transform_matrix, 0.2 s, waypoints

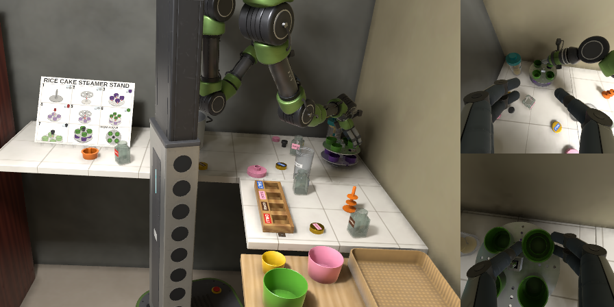R 721 68 1020, 53 -8 -84, -11 -99 2, 41, tips 0 -29 145, 12 29 146, -12 29 146. L 487 221 1247, 74 -22 -64, -28 -96 0, 55, tips 0 37 145, 12 -35 147, -12 -35 147. Base. Camera -481 -1343 1708, 36 84 -41, 93 -37 8
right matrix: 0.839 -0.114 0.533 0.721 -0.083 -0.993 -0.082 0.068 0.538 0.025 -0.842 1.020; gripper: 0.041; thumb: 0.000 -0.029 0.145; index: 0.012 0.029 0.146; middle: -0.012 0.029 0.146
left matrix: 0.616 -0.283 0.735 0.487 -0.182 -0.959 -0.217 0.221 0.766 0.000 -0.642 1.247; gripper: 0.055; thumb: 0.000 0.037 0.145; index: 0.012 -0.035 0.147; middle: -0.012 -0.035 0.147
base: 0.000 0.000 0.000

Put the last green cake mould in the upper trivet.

right matrix: 0.837 -0.113 0.535 0.721 -0.083 -0.993 -0.078 0.069 0.540 0.021 -0.841 1.011; gripper: 0.027; thumb: 0.000 -0.019 0.142; index: 0.012 0.021 0.144; middle: -0.012 0.022 0.145
left matrix: 0.616 -0.284 0.735 0.487 -0.183 -0.959 -0.216 0.220 0.766 -0.001 -0.642 1.247; thumb: 0.000 0.036 0.145
base: 0.000 0.000 -0.001
